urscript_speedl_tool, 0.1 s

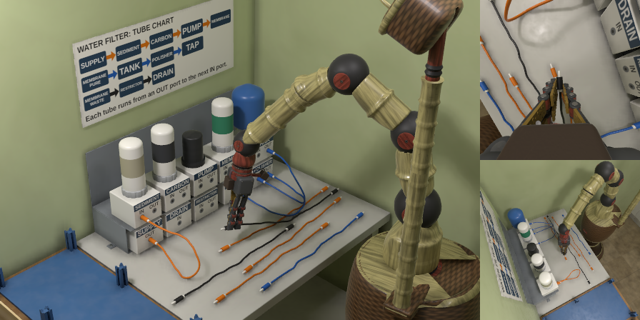R -24 1332 1908, -16 98 -9, -42 1 91, 12. Camera 1418, 0 50 87, 100 0 0

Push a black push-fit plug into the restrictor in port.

speedl(in_tool([0.004, 0.093, 0.013, -0.19, 0.07, 1.20]), a=5)
rq_move(255)
